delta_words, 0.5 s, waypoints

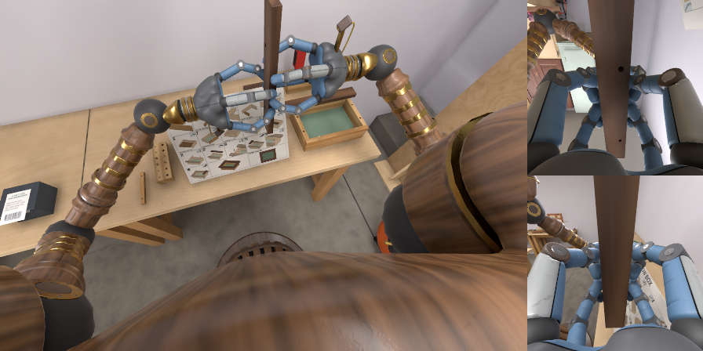R 24 342 408, -97 -1 -25, -18 72 67, 73, tips 0 -45 179, 47 1 179, 0 47 179, -45 0 179. L 6 376 405, 96 0 26, -19 71 68, 63, tips 0 40 178, 45 -2 178, 3 -42 178, -40 2 178. Base. Camera 744, 0 91 42, 100 0 0

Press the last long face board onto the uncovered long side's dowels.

R right 0 close 23t500517495i480494493m496480493r518504493 L right 0 tipaway 0 open 2t500502500i501500500m500498500r498501500 B500500500
